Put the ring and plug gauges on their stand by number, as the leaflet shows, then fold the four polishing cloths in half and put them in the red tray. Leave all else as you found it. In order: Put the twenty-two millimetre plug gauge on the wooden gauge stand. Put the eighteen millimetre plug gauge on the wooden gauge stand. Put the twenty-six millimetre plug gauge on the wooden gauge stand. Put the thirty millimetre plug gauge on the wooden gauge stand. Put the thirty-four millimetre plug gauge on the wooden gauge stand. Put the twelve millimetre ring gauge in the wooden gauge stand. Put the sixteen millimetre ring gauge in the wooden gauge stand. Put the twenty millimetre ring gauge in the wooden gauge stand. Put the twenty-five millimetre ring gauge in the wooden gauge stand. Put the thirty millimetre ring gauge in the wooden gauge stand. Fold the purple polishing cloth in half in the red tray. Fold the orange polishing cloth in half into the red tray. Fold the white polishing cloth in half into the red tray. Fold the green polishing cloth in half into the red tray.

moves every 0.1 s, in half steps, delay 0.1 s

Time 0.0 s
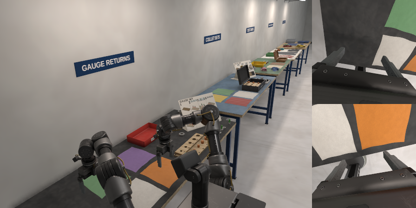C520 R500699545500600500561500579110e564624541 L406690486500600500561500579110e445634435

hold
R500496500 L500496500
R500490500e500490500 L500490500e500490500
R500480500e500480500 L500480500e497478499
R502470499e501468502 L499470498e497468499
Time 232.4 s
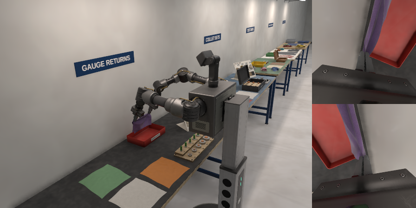C520 R470696736466591526428458555002e550608723 L440697696466591525572542445002e469615620

R487532509500498500500 L487532509
R487532509 L487534509500498500500
R488532508 L490534507
R491534504 L493534504
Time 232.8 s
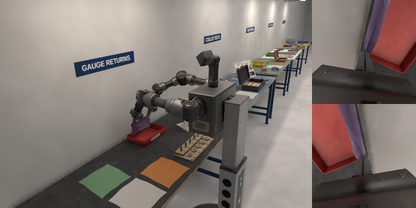C520 R467703738466591525427458554002e547614721 L438704698466591525573542446002e472621623

R496536502 L496534502
R500534500 L499534498
R504534496 L504534496
R510532493 L510532493
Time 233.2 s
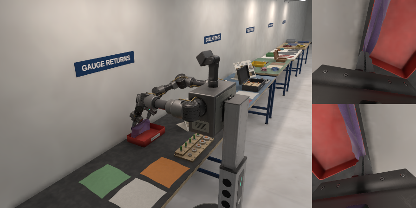C520 R467712738466591525427458554002e546621719 L437712698466591525573542446002e473628625

R515530490 L514530488
R518528487e512522514 L518528487
R520526486e514518515 L522526485e489510487
R522526485 L522524485e491504487
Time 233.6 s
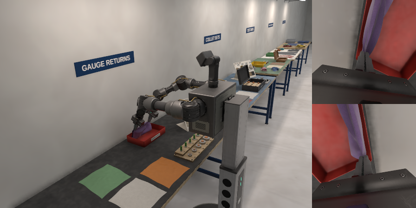C520 R470717736466591526427458554002e547624721 L440718696466591525573542446002e472630623

R522524485 L521522483
R522528482 L522528482
R521526483 L521528483
R522526485 L522526485
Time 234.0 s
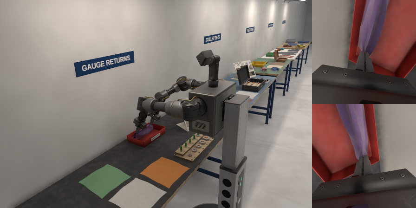C520 R475723732466591526427458554002e550628724 L445723692466591525573542446002e469633620

R522526485 L522526485
R522524485 L521526483
R522526485 L521526483
R523526484 L521526483
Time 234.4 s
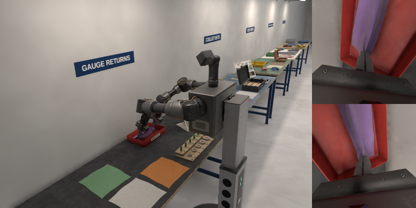C520 R478728730466591526427458554002e551630725 L449728689466591525573542446002e468635618

R522526485 L522526485
R522526485 L522526485
R522526485 L522524485
R522524485 L519522484
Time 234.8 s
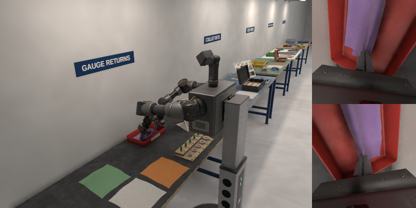C520 R483734726466591526427458554002e553633726 L453734686466591525573542446002e468639617

R516520488 L515520486
R513516489 L513516489e500504500
R510512493 L510512493
R507506496 L507506496
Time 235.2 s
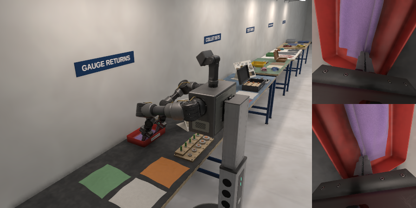C520 R486738724466591526427458554002e554636727 L457738684466591525573542446002e467641616

R504502498
hold
hold
hold
hold
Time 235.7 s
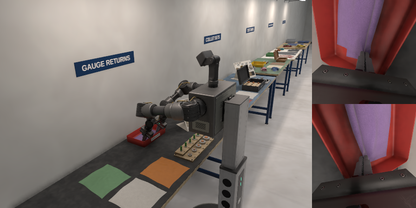C520 R487738724466591525427458554002e554637727 L457738683466591525573542446002e467641616

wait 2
R502500499499500498500 L501500497499500498500
R504500498496500497500 L503500496496500497500
R505498497495500494500e494488496 L504500496495500494500
R507498496493500490500e493488495 L508498494493500490500
R508498494491500487500 L508498494489500487500
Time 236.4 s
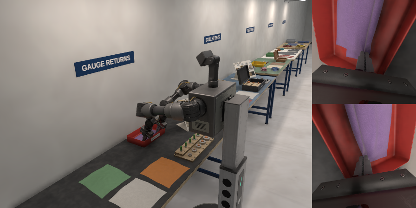C520 R487738723468592523426460555002e554636727 L458738683468592523574539445002e468641616

R511498490488500486500 L509498491488500486500
R511498490488500484500 L511498490488500486500
R510498493490500485500 L512498492489500487500
R508498494491500487500 L508498494492500488500
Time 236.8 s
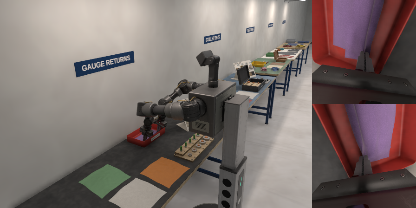C520 R489738722477596516423472557002e552635726 L460738681478596516577528443002e468640617

R508498494493500490500 L508498494493500490500
R507498496495500494500 L504498496494500492500
R504498498496500496500 L504498498496500496500
hold
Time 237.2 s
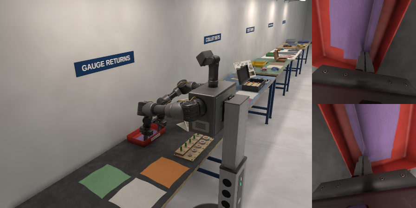C520 R491738720485598511421481558002e551634724 L461738680485598511579519442002e470640619

hold
R502500499
hold
hold
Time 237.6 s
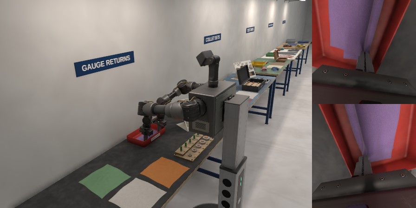C520 R491738720486598510421483558002e551634724 L461738680485598510579518441002e470640619

hold
hold
L499502498500500500513
L501504497
hold
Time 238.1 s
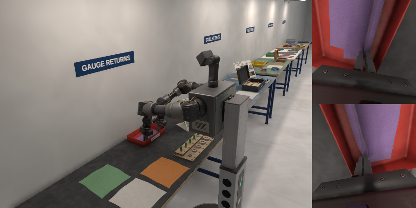C520 R491738720486598510421483559002e551634724 L461738680485598510579518441014e470640619

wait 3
L500500500
hold
hold
L500494500
L500488500
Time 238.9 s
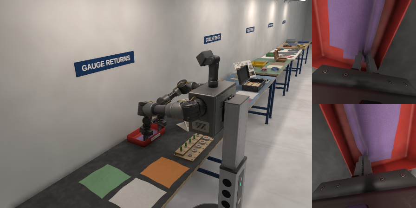C520 R491738720486598510421483559002e551634724 L461738680485598510579518441015e470640619

L500478500
L500472500
L498468501
L497468499
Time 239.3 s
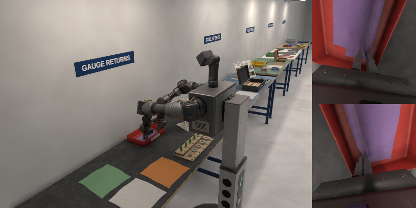C520 R491738720486598510421483558002e551634724 L461733680485598510579518442015e469638619

L497470499
L496472500
L495478498
L496482500
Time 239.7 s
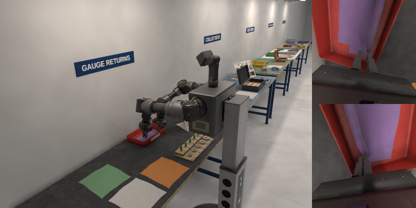C520 R491738720486598510421483559002e551634724 L461727680485598510579518441015e467634618

hold
hold
hold
L499500498
hold
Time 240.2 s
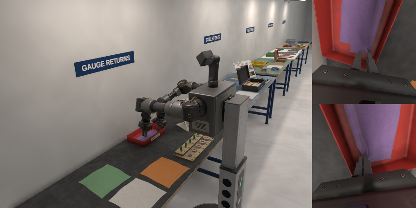C520 R491738720486598510421483559002e551634724 L460726680485598510579518441015e467632618

hold
hold
L496500500
L489502501500502504496
L481506503501502506500
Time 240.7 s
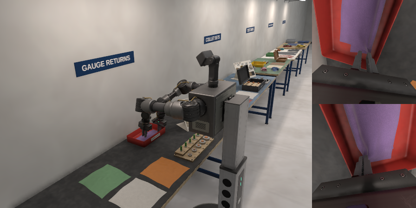C520 R491738720486598510421483559002e551634724 L460726680485598510579518441015e467632617

L475508503501502511494
L465508502502502513500
L461510502503502514500
L459512503504504516500e503500505
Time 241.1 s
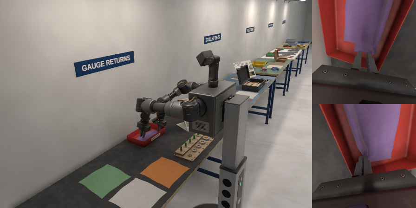C520 R491738720486598510421483559002e551634724 L453727680478597511576525440008e467634618

L462516503502504517497e506504504
L469518504502502513500
L479528502502500508500
L487534500
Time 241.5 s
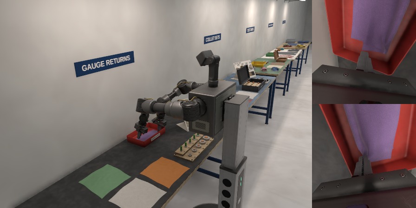C520 R491738720486598510421483559002e551634724 L447730681469594513573532439000e469635619

L496536500
L498532501
L499528498
L500520500
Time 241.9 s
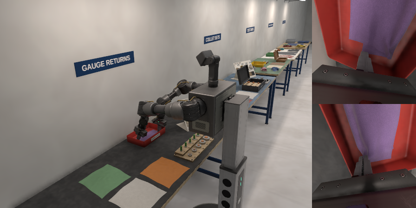C520 R491738720486598510421483559002e551634724 L445738681468594513572534439000e470640620

L500514500
hold
hold
hold
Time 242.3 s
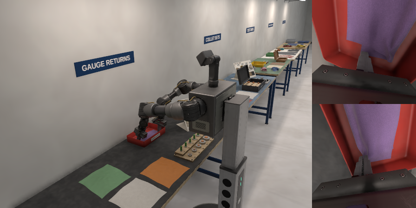C520 R491738720486598510421483558002e551634724 L444740681467594514572534439000e471643620

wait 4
L498504501
L497502504500502500500
L495502507501502502500
L491502509502502504500
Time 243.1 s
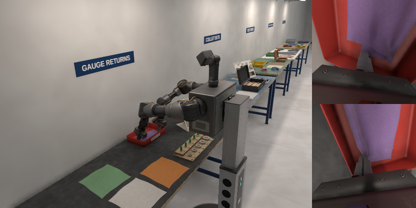C520 R491738720486598510421483558002e551634724 L444740681467593514571534439000e471643620

L488502512502502504500
L487502515502504504500
L487502515504504503500
L487502515504504503500
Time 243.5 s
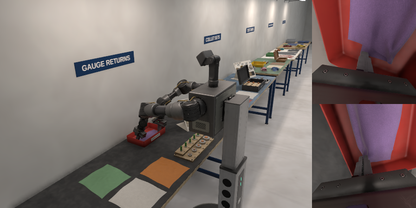C520 R491738720486598510421483559002e551634724 L442740685465592517569537438000e473644621

L487502515504502504500
L490502516503502505500
L490502516502504504500
L491502513
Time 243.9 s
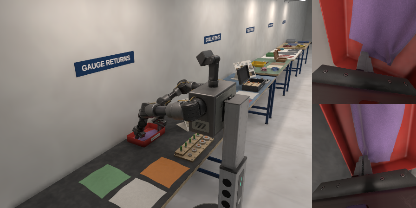C520 R491738720486598510421483558002e551634724 L440740688463591519567540437000e474644622

L493502508501502502500
L496502506
hold
hold
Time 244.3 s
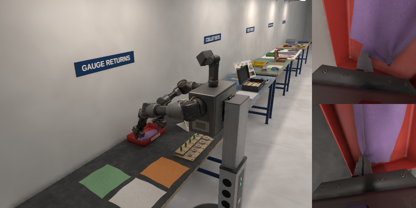C520 R491738720486598510421483558002e551634724 L438740689463591520566541437000e476645624

hold
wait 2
L500502500502500499500
hold
hold
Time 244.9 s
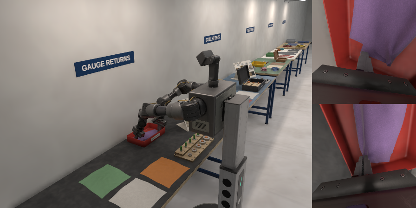C520 R491738720486598510421483558002e551634724 L438740689463590521566542437000e476645624

hold
L499502503
L496502506501500502500
L495502509501502502500
L494502510501502502500
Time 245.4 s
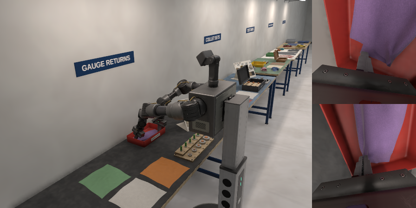C520 R491738720486598510421483559002e551634724 L438740690462590521565542437000e476646624

L493502512502502504500
L493502512504502503500
L492502515504504503500
L492502515504504503500
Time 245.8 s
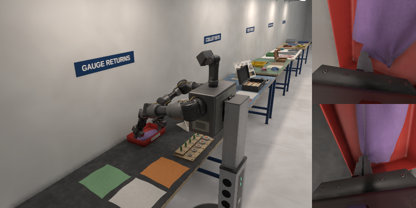C520 R491738720486598510421483559002e551634724 L437740692461589523564544437000e478647625

L494502514502502504500
L494502514502502504500
L494502514
L495502512503502501500
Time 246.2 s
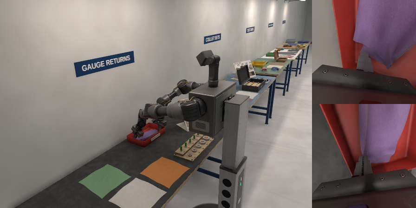C520 R491738720486598510421483558002e551634724 L435740695460588525561547436000e480648627

L496502511503502501500
L496502506501502502500
L497502504
hold
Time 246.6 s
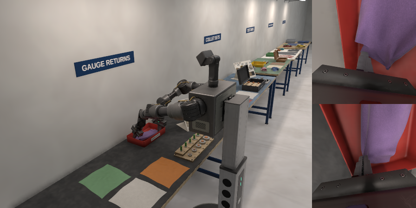C520 R491738720486598510421483559002e551634724 L434740698459587527560548436000e482650628

hold
hold
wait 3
L502496499
L505486497
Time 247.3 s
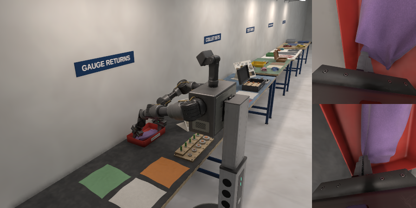C520 R491738720486598510421483559002e551634724 L434740698459587527560548436000e483650628

L506474495
L509462491
L520456486499496494500
L530454483500492487500
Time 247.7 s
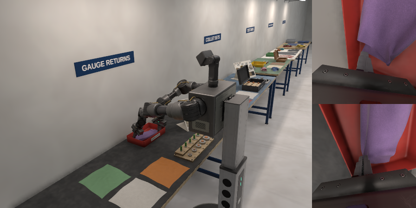C520 R491738720486598510421483559002e551634724 L436735697459587527560548436000e477644626

L535454480498490483500
L537460480497490481500
L531466482496490484500
L524474486497492486500
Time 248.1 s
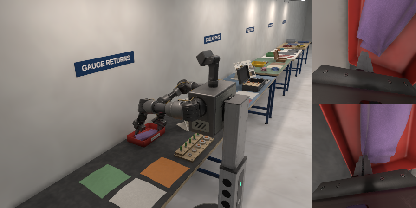C520 R491738720486598510421483559002e551634724 L442726693466591524568541439000e471635621

L520480490497496490500
L513486494499498494500
L507494496500498496500
hold
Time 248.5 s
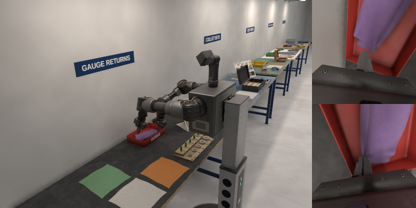C520 R491738720486598510421483559002e551634724 L446721691472594522573535442000e469632620

L500500500
hold
hold
hold
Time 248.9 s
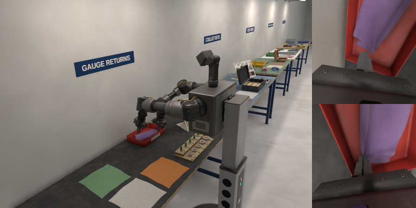C520 R491738720486598510421483559002e551634724 L447721691473594522574535442000e469632620

hold
L502502499500502500506
L505502497497504499509
L510504497497506499500
L513506498499506498514
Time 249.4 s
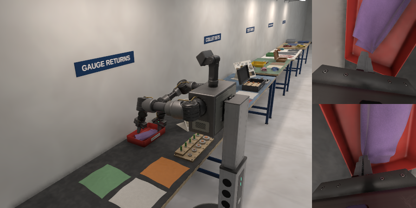C520 R491738720486598510421483559002e551634724 L447722690474594521573534441003e469632620

L514508497498510496500
L518508496496512496509
L521510496496512496500
L521510498496512497509
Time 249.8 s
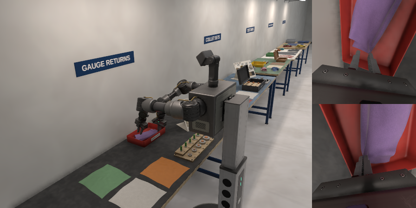C520 R491738720486598510421483559002e551634724 L450723690477595521570531436026e469632619

L519510497496514497500
L519508497496514496509
L521510496496512496500
L519510497496512497506
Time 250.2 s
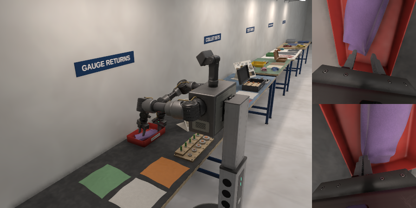C520 R491738720486598510421483559002e551634724 L455725689482596520563527427044e469633620

L515514499496510497500
L512518501496508497500
L505526502499506498500
L500532504
